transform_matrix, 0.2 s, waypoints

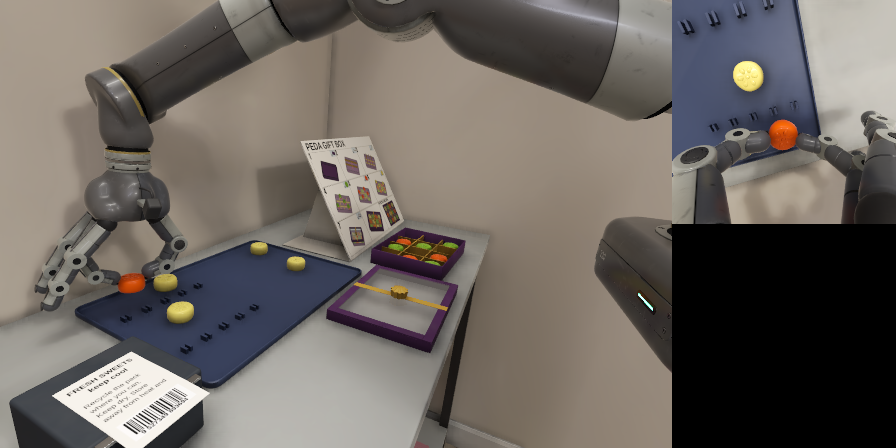R 809 60 879, 4 6 -100, 46 89 7, 30, tips 0 -29 158, 30 106 170, 0 25 160, -30 106 170. Base. Camera 328 464 1156, 32 -90 -29, -94 -35 6
matrix: -0.890 0.455 0.038 0.809 0.457 0.888 0.055 0.060 -0.008 0.066 -0.998 0.879; gripper: 0.030; thumb: 0.000 -0.029 0.158; index: 0.030 0.106 0.170; middle: 0.000 0.025 0.160; ring: -0.030 0.106 0.170
base: 0.000 0.000 0.000

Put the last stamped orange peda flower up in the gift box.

matrix: -0.869 0.494 0.031 0.774 0.495 0.867 0.056 0.036 0.000 0.064 -0.998 0.892; gripper: 0.015; thumb: 0.000 -0.026 0.156; index: 0.030 0.107 0.170; middle: 0.000 0.022 0.159; ring: -0.030 0.107 0.170
